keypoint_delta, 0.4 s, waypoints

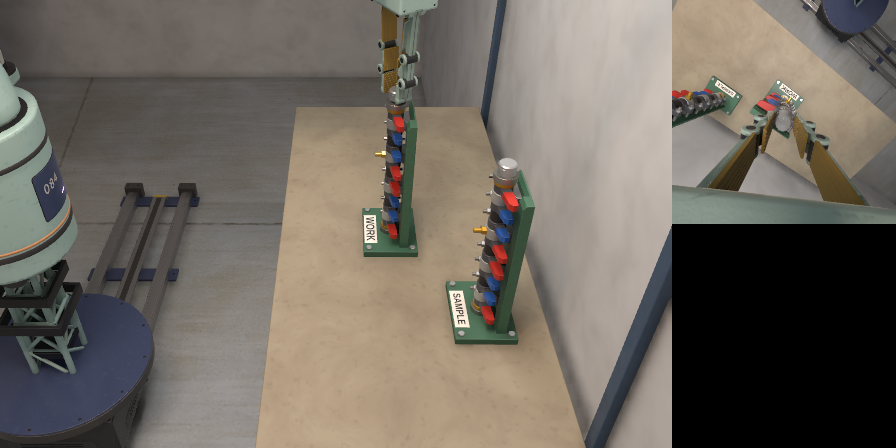R 114 599 1169, 0 100 0, -47 0 88, 39. Base. Camera 977, 0 63 78, 100 1 0

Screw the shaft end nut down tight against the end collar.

R500500500526500528474500472 B500500500
